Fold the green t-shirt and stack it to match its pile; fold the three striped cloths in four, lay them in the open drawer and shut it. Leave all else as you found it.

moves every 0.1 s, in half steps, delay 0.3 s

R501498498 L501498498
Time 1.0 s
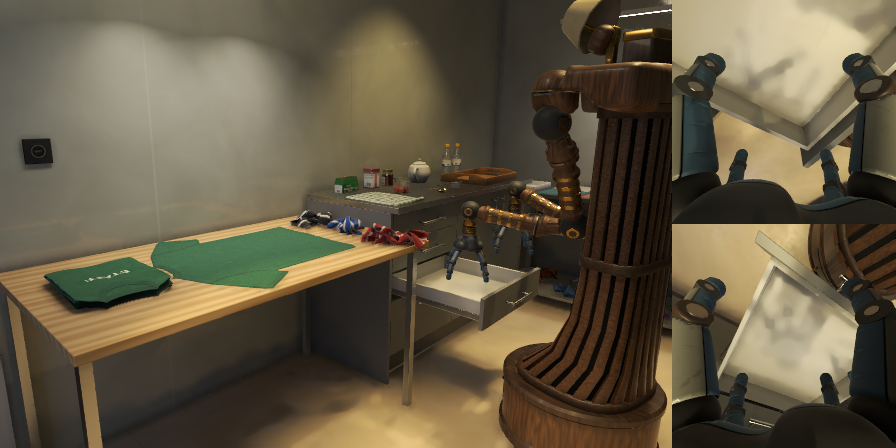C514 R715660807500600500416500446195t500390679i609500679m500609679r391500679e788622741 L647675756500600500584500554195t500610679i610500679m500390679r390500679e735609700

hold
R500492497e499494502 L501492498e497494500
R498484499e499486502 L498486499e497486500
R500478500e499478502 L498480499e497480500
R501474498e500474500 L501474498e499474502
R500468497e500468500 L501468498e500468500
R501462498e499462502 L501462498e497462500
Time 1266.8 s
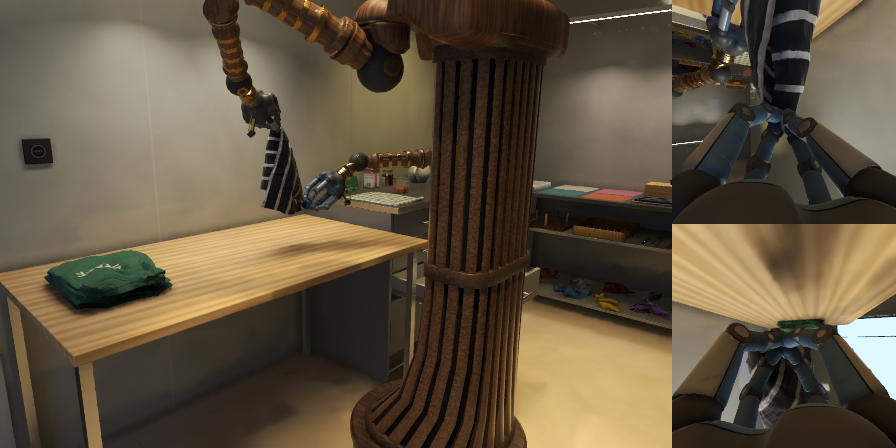C514 R473591718427557461497442419005t500485674i512497673m502510672r488498673e627541759 L442512693525547585423563488000t500507682i515499676m503489683r490499682e438421547

R501502496500500503500t500509495i485503491m498486491r515502491
Rt500498501i501502500m498502501r499502500
R501502498t500490504i512502505m498513505r488501505
Rt500489504i514502506m498515506r486501505
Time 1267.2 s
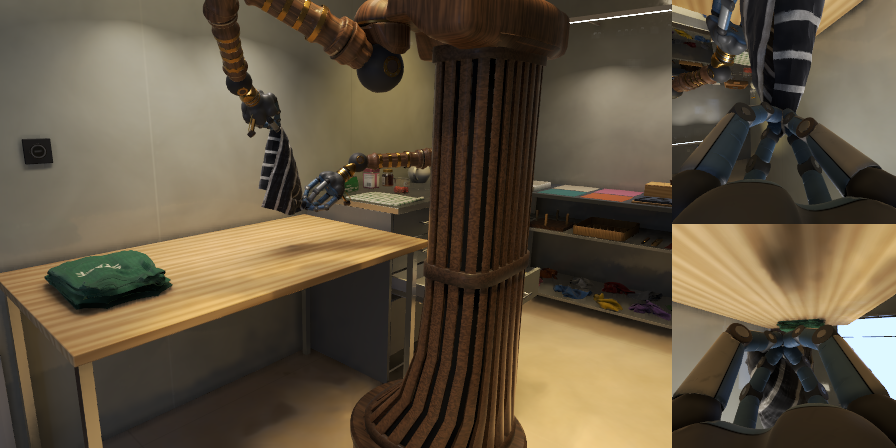C514 R472592717427557461497442419006t500485674i512498673m502511673r488499673e627541759 L442512693525547585423563488000t500507682i515499676m503489683r490499682e438421547

R500500497t500488504i516501505m498518505r484501505
R500500497t500495501i507500502m499508502r493500502
Rt500496500i505500500m500506500r495500500
R502500497m500501500
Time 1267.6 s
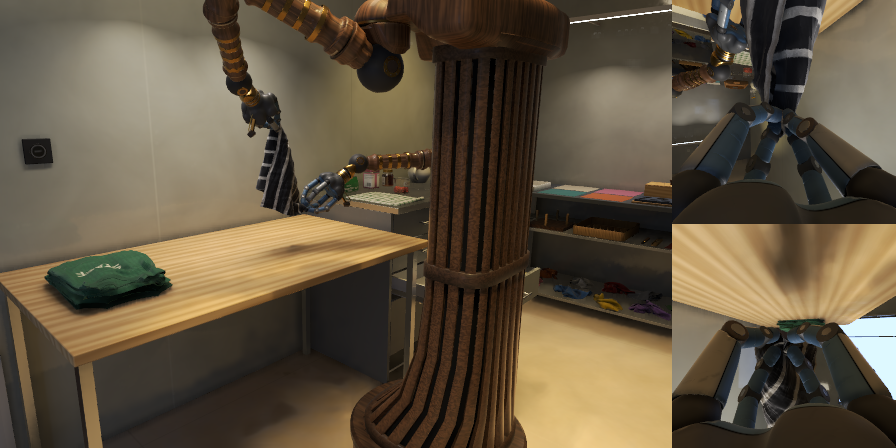C514 R472592717427556462498442419027t500476678i523500678m500522678r477500678e627542758 L442512693525547585423563488000t500507682i515499676m503489683r490499682e438421547

R502502497t500496500i504500500m500504500r496500500
R507502497499502502500
R539506501497506505500t500494500i506500500m500506500r494500500
R575508502496512509500t500498500i503500500m500503500r497500500
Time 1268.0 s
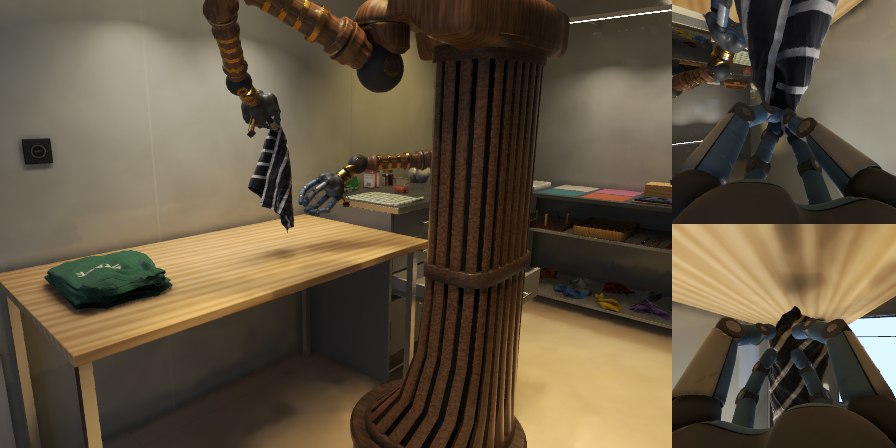C514 R472593716427556462498442419039t500470679i529500679m500529679r471500678e626542758 L442512693525547585423563488000t500507682i515499676m503489683r490499682e438421547

R591508503496516512500t500493500i507500500m500507500r493500500 L506496499
R592510502496514512500t500498500i503500500m500503500r497500500
R590512500495514511500t500493500i508500500m500507500r492500500
R580512501495514511500t500495500m500506500
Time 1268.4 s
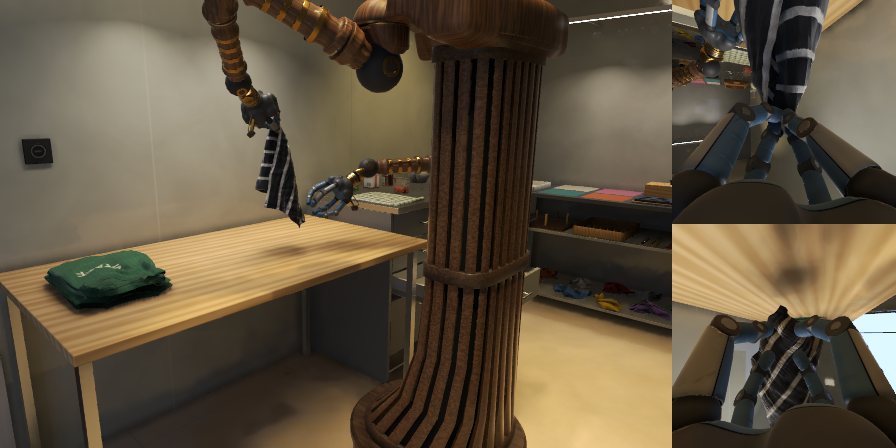C514 R482594717422552466495440420049t500466679i534500679m500534679r466500679e638545753 L442512693525547585423563488000t500507682i515499676m503489683r490499682e438421547

R549508500t500495500
R517502500
hold
hold
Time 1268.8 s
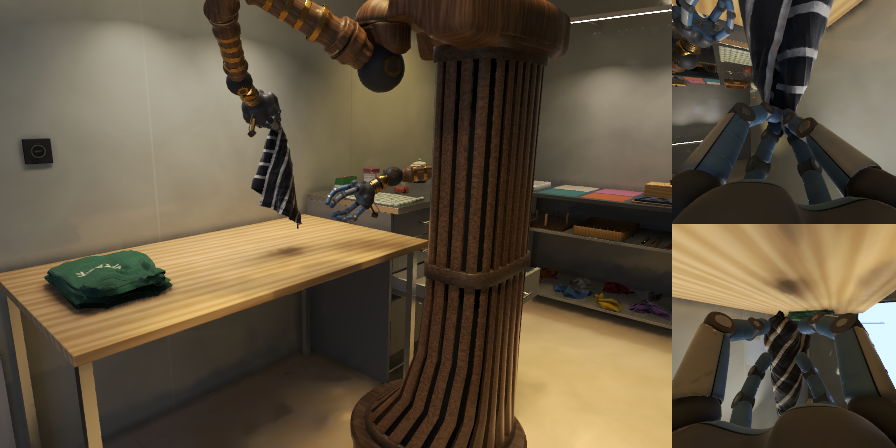C514 R499596718415544473492437423061t500459679i541500679m500540679r459500679e662547741 L443511693525547585423562488000t500507682i515499676m503489683r490499682e438421547

R501498498500500500500
hold
hold
hold
